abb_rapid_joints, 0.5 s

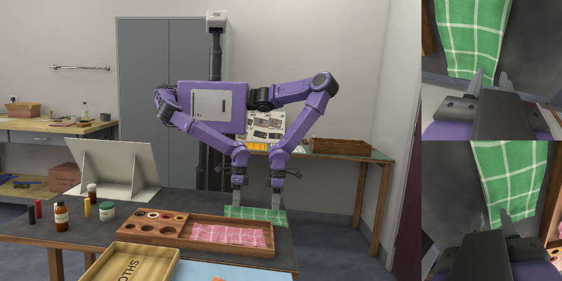R joints 82 -17 61 78 -77 -75 30, 342 162 33, 9 0 -100, 100 3 9, 38. L joints 125 54 4 128 -110 -39 -2, 337 321 32, 9 0 -100, -100 -3 -9, 38. Torso joints 831. Base. Camera 1502 260 533, -96 -18 -20, -19 98 3
T_ROB_R: MoveAbsJ [82.3,-17.2,61.1,78.2,-77.1,-74.7,29.9], vmax, fine, tool0;
T_ROB_R: g_MoveTo 38.2;
T_ROB_L: MoveAbsJ [125.3,54.3,4.5,127.7,-110.4,-38.9,-2.0], vmax, fine, tool0;
T_ROB_L: g_MoveTo 38.4;
Set_torso [830.7];
Set_base [0.0,0.0,0.0];

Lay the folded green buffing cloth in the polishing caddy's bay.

T_ROB_R: MoveAbsJ [78.7,-17.7,60.0,75.5,-79.6,-73.9,28.9], vmax, fine, tool0;
T_ROB_L: MoveAbsJ [118.7,53.8,8.0,124.8,-113.3,-38.2,0.1], vmax, fine, tool0;
